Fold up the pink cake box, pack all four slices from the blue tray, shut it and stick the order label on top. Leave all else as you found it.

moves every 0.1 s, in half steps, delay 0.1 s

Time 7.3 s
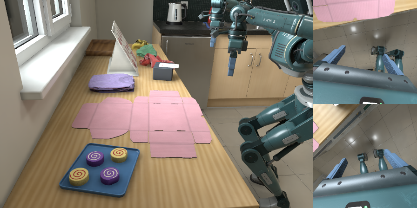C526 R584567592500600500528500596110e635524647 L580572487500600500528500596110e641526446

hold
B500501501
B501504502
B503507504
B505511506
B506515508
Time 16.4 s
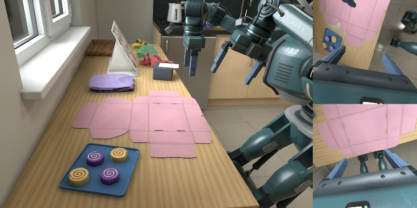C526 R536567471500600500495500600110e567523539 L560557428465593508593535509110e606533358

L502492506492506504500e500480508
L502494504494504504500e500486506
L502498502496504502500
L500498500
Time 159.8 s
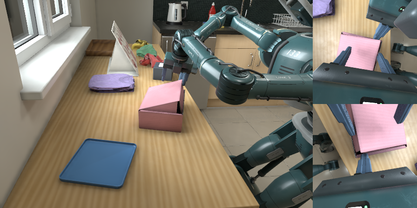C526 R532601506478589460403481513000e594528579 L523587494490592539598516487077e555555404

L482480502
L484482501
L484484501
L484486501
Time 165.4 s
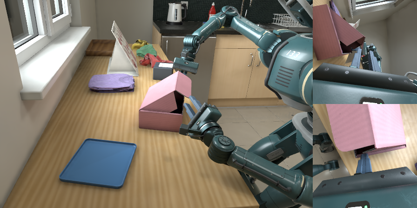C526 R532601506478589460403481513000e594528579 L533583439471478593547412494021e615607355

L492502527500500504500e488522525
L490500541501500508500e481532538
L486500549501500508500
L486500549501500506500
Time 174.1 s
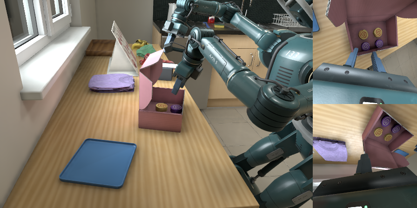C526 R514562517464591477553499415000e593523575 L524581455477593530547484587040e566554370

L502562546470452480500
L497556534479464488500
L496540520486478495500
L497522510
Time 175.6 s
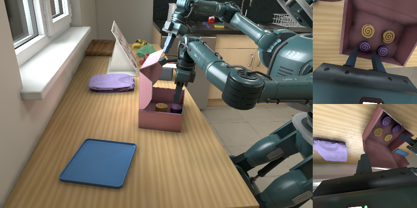C526 R514562517464591477553500415000e593523575 L524596465483598502514500599042e557554393

R500500500500500500500 L500562502e500526500
L498566502e502526496
L498560500
L500548500
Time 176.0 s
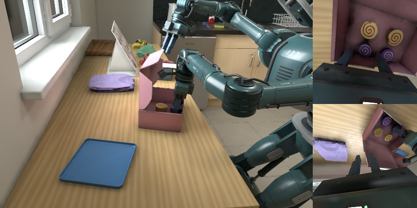C526 R514562517464591477553500415030e593523575 L523609465483598502514500599066e557559392

L502538500
L502530500
L500518500
hold
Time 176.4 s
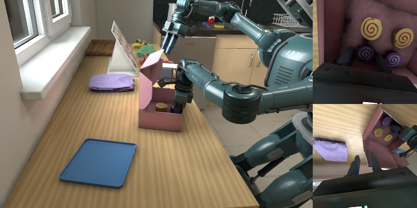C526 R514562517464591477553500415030e593523575 L524616465483598502514500599066e557563392

hold
L500500500
L500500500500500500496
hold
L500500500500500500496
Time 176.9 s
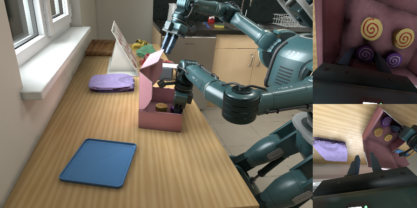C526 R514562517464591477553500415030e593523575 L523616465483598502514500599062e557564392

hold
L500500500500500500496
hold
L500500500500500500496
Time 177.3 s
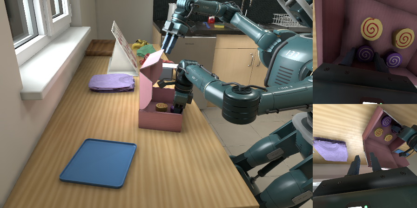C526 R514562517464591477553500415030e593523575 L523616465483598502514500599054e557564392

hold
L500500500500500500496
hold
L500500500500500500496
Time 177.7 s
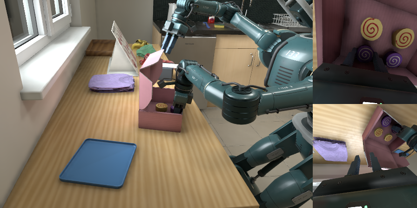C526 R514562517464591477553500415030e593523575 L523616465483598502514500599048e557564392

hold
hold
L500500500500500500496
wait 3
L492500501
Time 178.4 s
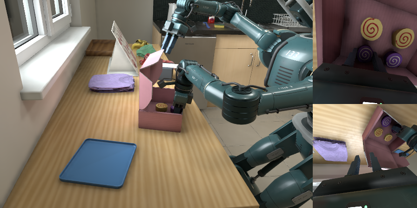C526 R514562517464591477553500415030e593523575 L523616465483598502514500599044e557564392

L486500501
L482498504
L478498504
L480500504
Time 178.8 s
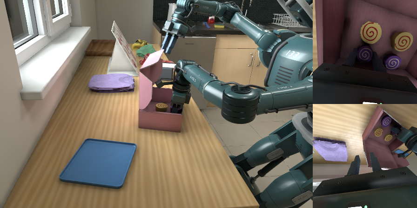C526 R514562517464591477553500415030e593523575 L520616465483598502514500599043e557563394

L484500501
L490500501
hold
hold
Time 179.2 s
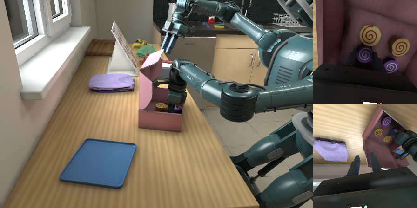C526 R514562517464591477553500415030e593523575 L517616466483598502514500599043e557564395

hold
L500500500500500500523
hold
hold
hold
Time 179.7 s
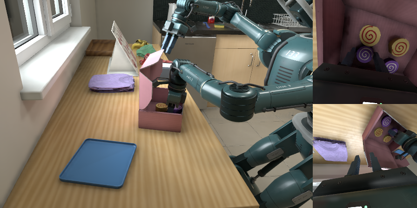C526 R514562517464591477553500415030e593523575 L517616466483598502514500599057e557564395

hold
hold
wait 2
L502488500
L504466500
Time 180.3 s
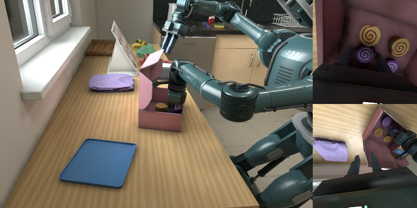C526 R514562517464591477553500415030e593523575 L518615466483598502514500599066e557563395

L509458511
L517466533
L525480554e492482543
L528492566
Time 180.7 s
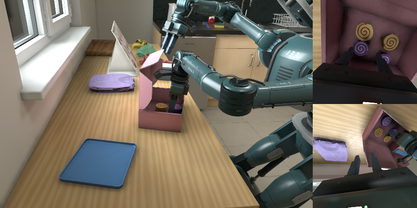C526 R514562517464591477553500415030e593523575 L521608472483598502514500599066e556559400

L528500568
L526504566
L520514548
L510530523
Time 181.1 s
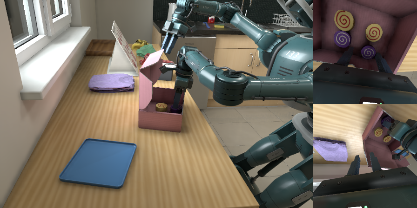C526 R514562517464591477553500415030e593523575 L526609485483598502514501599066e555559410

L505538506
L502534500
L500522500
L500510500
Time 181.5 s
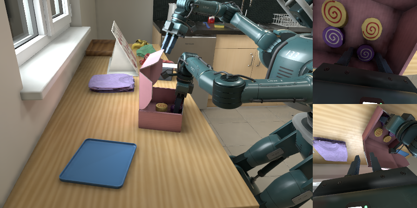C526 R514562517464591477553500415030e593523575 L527616486482598502514500599066e555563412

hold
hold
L500500498500500500496
hold
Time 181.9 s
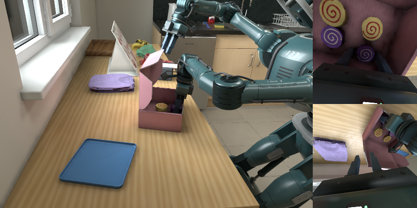C526 R514562517464591477553500415030e593523575 L527616486482598502514500599062e555564412

L500500500500500500496
hold
L500500500500500500496
hold
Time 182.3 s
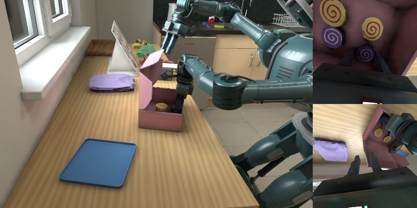C526 R514562517464591477553500415030e593523575 L527616486482598502514500599054e555564412

L500500500500500500496
hold
L500500500500500500496
hold
L500500500500500500496
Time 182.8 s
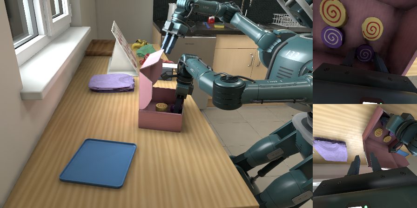C526 R514562517464591477553500415030e593523575 L527616486482598502514500599049e555564412

hold
L500500500500500500496
hold
L500500500500500500496
hold
L500500500500500500496
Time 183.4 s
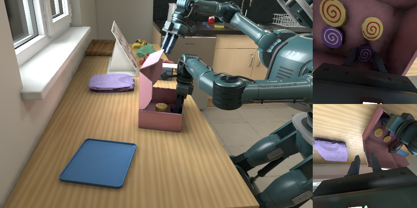C526 R514562517464591477553500415030e593523575 L527616486482598502514500599046e555564412

L494500501
L486500501
L480500504
L478500504
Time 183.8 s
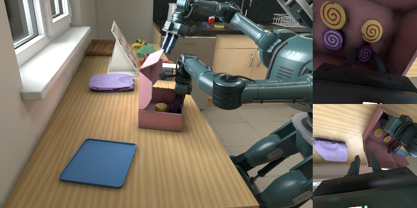C526 R514562517464591477553500415030e593523575 L525616486483598502514500599044e555564412

L480500504
L484500503
L490500501
hold
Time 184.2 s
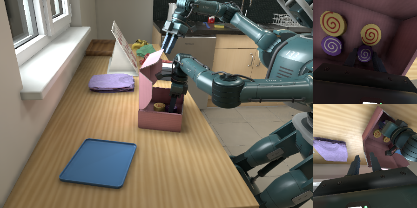C526 R514562517464591477553500415030e593523575 L521616487483598502514500599044e555564414

hold
hold
L500500500500500500518
hold
hold
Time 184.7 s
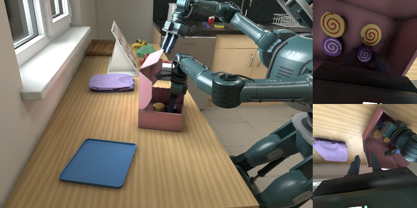C526 R514562517464591477553500415030e593523575 L521616487483598502514500599058e555564414

hold
hold
hold
L500486502
L502460500e498476500
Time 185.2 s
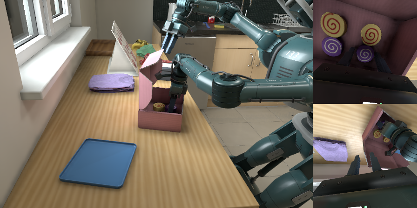C526 R514562517464591477553500415030e593523575 L521615487483598502514500599062e555563415

L502436500e498460498
L502424500
L504424500
L504430500
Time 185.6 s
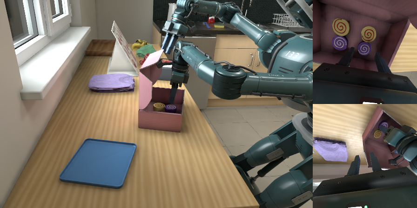C526 R514562517464591477553500415030e593523575 L521602487482598502514500599062e555557414

L503444492500504500500
L506462475500508502500
L510464453503516506500
L516452430503524508500
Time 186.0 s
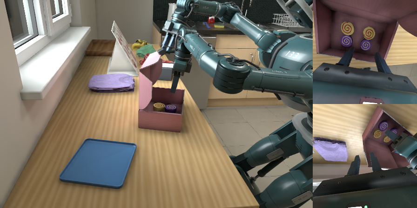C526 R514562517464591477553500415030e593523575 L523591484481598503519500598062e555551412

L521440418503528510500e513478400
L523438414503530510500e521476398
L515438414503530510500e526480407
L505442415505530510500e531490413
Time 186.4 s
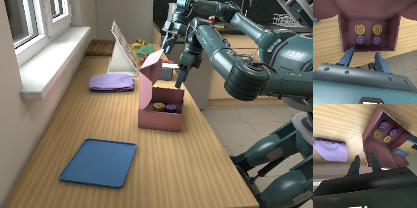C526 R514562517464591477553500415030e593523575 L527578466476596511539500592062e558547392

L489442415505530510500e535494417
L467448417507528511500e536498427
L451452420507526511500
L445454424507526511500
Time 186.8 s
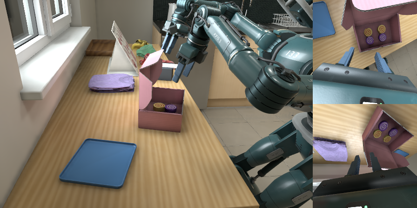C526 R514562517464591477553500415030e593523575 L521565445471593523561499580062e567545371

L439468443507522509500
L429490472505514508500
L430508498502508504500
L445516513
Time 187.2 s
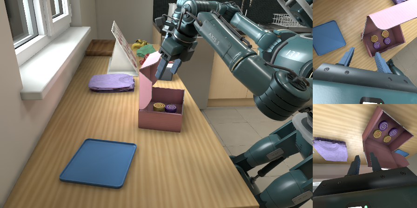C526 R514562517464591477553500415030e593523575 L509561438470591530570499572062e568546369

L467512513
L487506507
hold
hold
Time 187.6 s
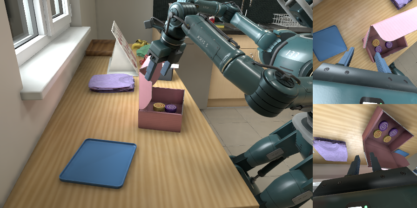C526 R514562517464591477553500415030e593523575 L503563440470591530570500571062e565547373

hold
R500500500500500500494 L500500500500500500462
hold
hold
hold
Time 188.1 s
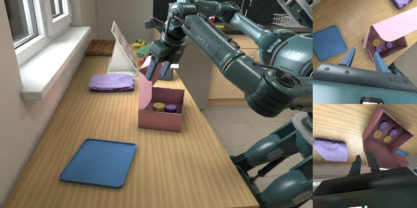C526 R514562517464591477553500415024e593523575 L503563440470591530570500571050e565547373

hold
hold
hold
hold
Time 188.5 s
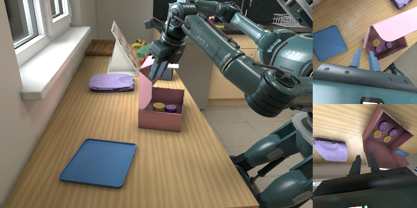C526 R514562517464591477553500415024e593523575 L503563440470591530570500571024e565547373

R496508498 L496508502
R490522495 L493522507
R485536493 L489534511
R483542491500498500500 L485542513
R483540489 L485542513
